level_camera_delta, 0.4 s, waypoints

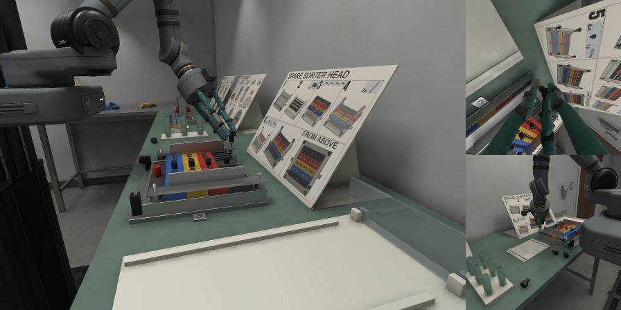R -19 151 708, 54 77 -33, 78 -32 54, 28. Base. Camera 248, -1 30 96, 100 2 0

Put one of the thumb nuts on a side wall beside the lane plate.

R500505500500500500497 B500500500
